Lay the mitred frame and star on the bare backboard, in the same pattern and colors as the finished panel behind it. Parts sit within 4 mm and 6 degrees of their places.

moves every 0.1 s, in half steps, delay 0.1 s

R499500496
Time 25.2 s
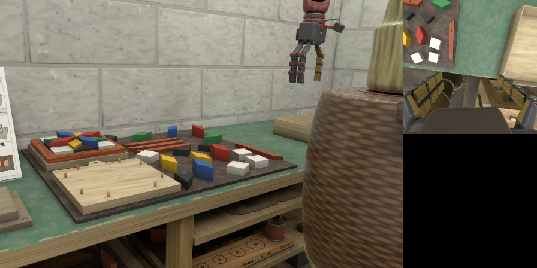C513 R585516520500600500568500573132e595370443

B503501500
B510503500
B518505500
B525507500
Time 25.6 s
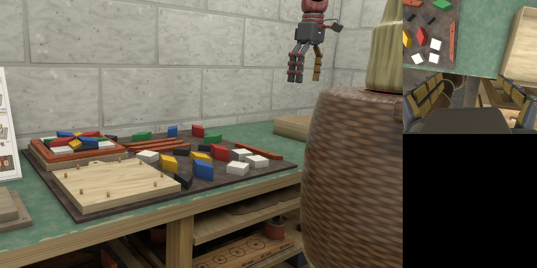C513 R583516520500600500568500573132e593370444

B529508500
B530509500
B526507500
B518505500
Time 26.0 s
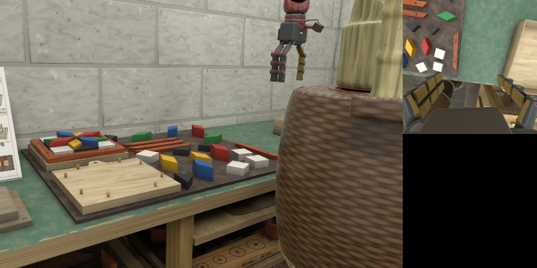C513 R571516527501600499568500573132e583370449

B509502500
R510498493
hold
hold
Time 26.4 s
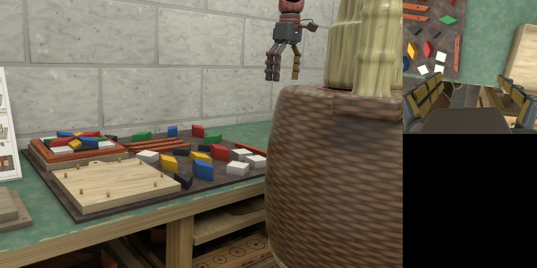C513 R569516527500600500568500573132e579370451

hold
hold
hold
hold
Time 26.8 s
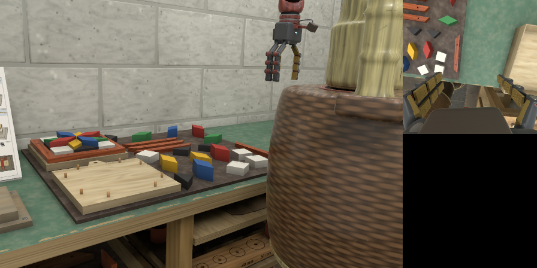C513 R569516528500600499568500573132e578370451

hold
R501504494
R499518496e479536537
R499534496e481554535
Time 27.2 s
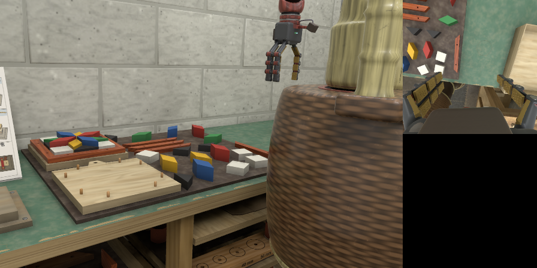C513 R569517528500600500568500573132e579370451

R500546497e482566537
R502546499e482566537
R502542496e482562534
R502528496e483552531
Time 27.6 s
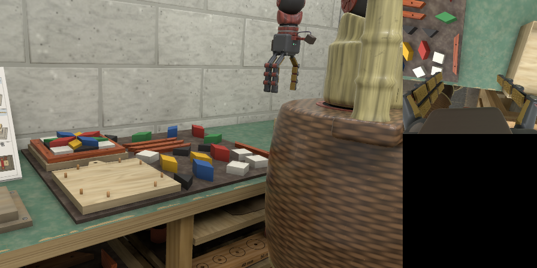C513 R569526528500600499568500573132e578378452

R502510496
hold
hold
hold
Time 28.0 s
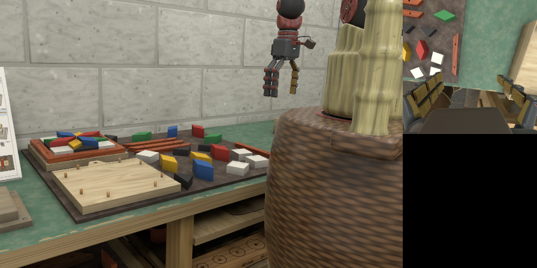C513 R569528528500600500568500573132e578382451

hold
R499500496
R494500495500502500460
R484504491500504500460
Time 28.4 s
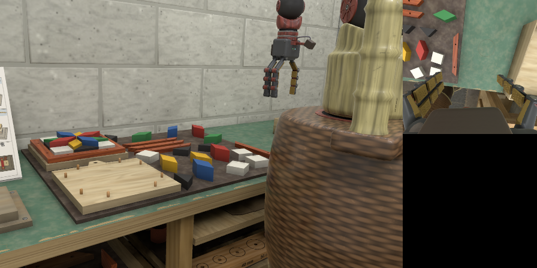C513 R568529528500600499568500573132e578382451

R473510490500506500460
R460524489500508500500
R452540487501510502460
R448558485501512502460
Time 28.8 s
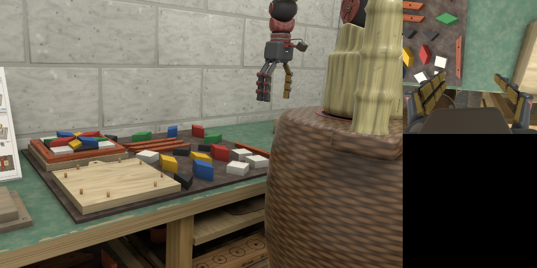C513 R562532526501600499572500570118e576383452

R451568483501512502460
R456572487501510502460
R466574487501506502460
R479568491501504502460
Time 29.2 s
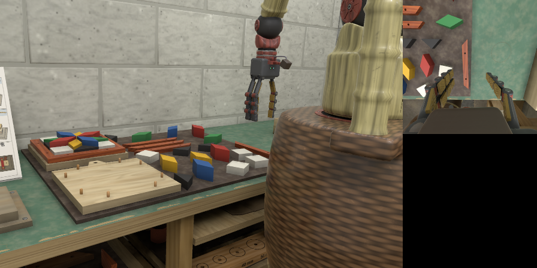C513 R552546524501600500577500564081e570389459

R490558492501502502460
R498542497501502502467
R500526497
R502512496
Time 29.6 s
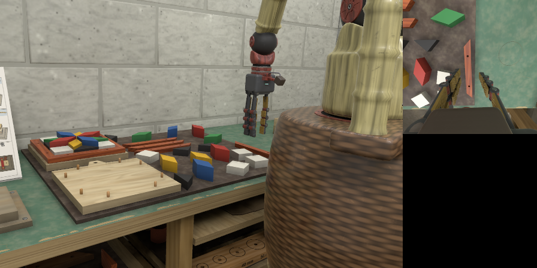C513 R549557523501600500578500562045e566396466

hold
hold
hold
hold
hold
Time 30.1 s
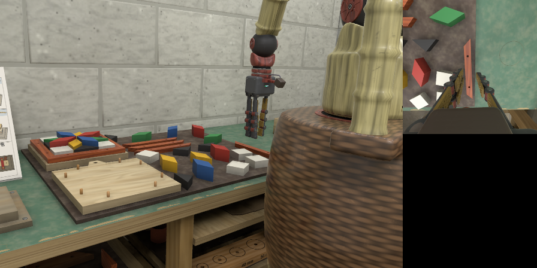C513 R549558523500600500578500562034e566397466

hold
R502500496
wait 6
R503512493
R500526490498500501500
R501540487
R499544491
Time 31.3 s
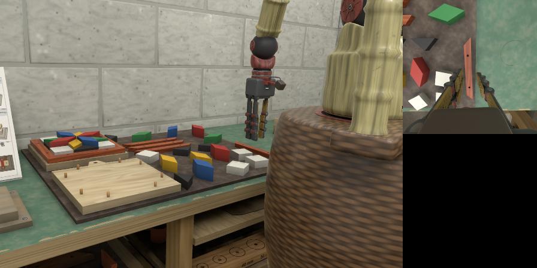C513 R550560522500600499578500562034e566399468

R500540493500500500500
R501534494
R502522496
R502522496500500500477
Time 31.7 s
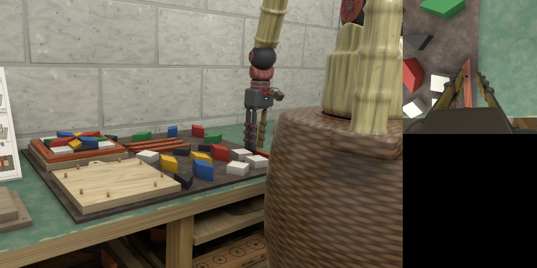C513 R549568522500600499578501562035e565404472

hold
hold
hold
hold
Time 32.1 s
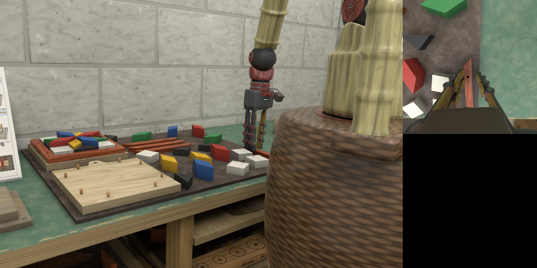C513 R549568521499600498578502562035e565405473

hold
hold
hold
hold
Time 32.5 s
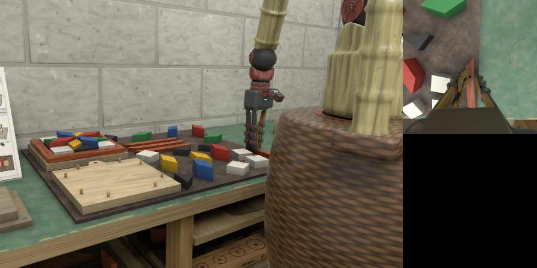C513 R549568521499600499578501562021e565404473

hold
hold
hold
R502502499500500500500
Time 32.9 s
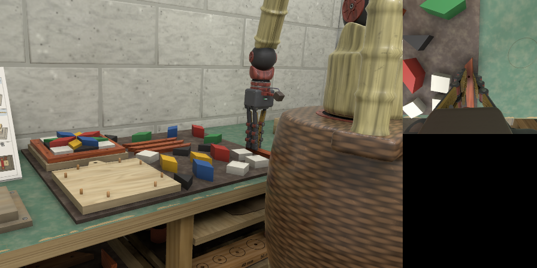C513 R549568522499600498578501562016e565404473

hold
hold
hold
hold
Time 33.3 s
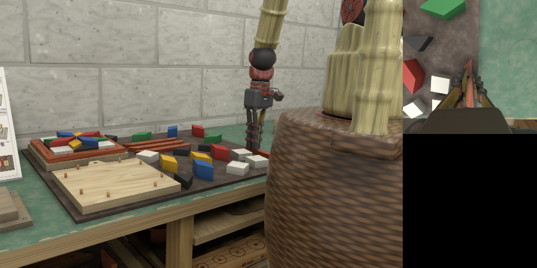C513 R549568522499600498578502562011e565404473

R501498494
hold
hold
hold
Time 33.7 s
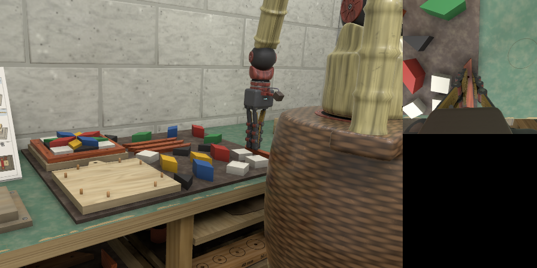C513 R549568522499600498578501562012e565404472

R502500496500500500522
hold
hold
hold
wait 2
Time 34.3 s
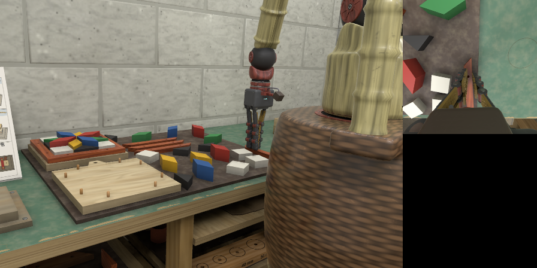C513 R549568522500600498578501562014e565404472

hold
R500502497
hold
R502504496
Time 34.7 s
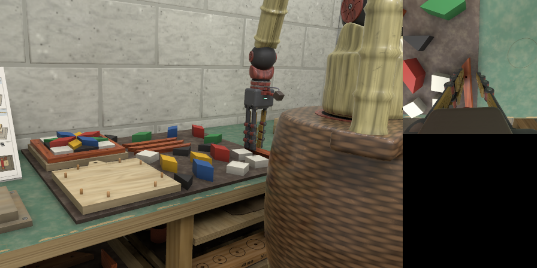C513 R549567522500600498578501562034e565404472

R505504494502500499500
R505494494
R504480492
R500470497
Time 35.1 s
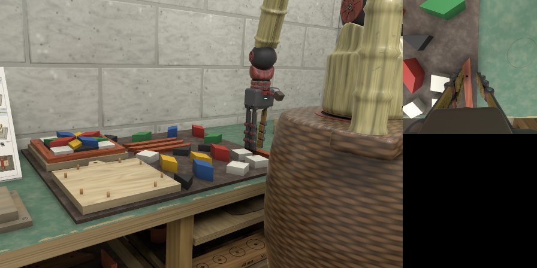C513 R549567521500600499578501562034e565403472

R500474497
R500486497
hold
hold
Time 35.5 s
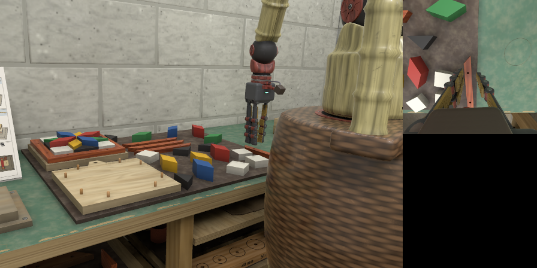C513 R549562521500600499578500562034e566400469

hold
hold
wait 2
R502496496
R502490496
